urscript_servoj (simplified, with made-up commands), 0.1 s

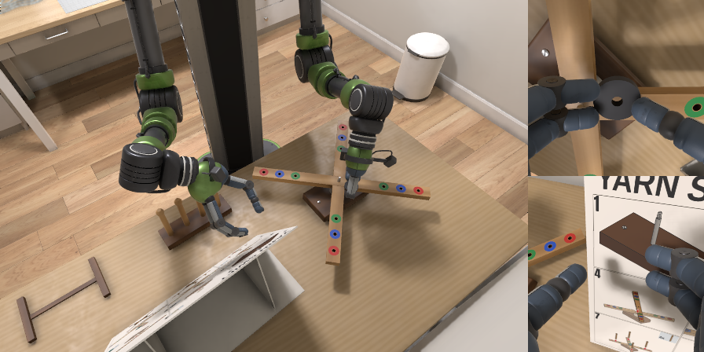R joints 10 21 98 68 -105 49, 663 -139 232, 64 51 -57, 62 -79 0, 47, tips 0 -33 146, 12 31 146, -12 32 147. L joints -3 14 103 20 -81 151, 591 157 107, 1 1 -100, 82 -58 0, 22, tips 0 20 129, 12 -20 131, -12 -19 130. Torso joints 607. Base. Camera 1039 -211 874, -58 17 -80, 33 94 -4
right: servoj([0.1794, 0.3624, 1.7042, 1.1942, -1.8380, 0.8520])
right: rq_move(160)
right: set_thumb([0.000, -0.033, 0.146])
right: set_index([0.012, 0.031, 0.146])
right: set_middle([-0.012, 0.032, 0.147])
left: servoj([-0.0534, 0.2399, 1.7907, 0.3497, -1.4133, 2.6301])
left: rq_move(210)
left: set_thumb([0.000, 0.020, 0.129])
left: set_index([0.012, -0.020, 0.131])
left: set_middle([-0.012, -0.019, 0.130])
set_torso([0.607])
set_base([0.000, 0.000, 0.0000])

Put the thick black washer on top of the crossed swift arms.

right: servoj([0.1792, 0.3630, 1.7030, 1.1940, -1.8375, 0.8522])
right: set_thumb([0.000, -0.032, 0.146])
right: set_middle([-0.012, 0.032, 0.146])
left: servoj([-0.0933, 0.1697, 1.9602, 0.3248, -1.5039, 2.7001])
left: rq_move(240)
left: set_thumb([0.000, 0.014, 0.126])
left: set_index([0.012, -0.015, 0.129])
left: set_middle([-0.012, -0.015, 0.128])
set_base([0.000, 0.000, 0.0001])
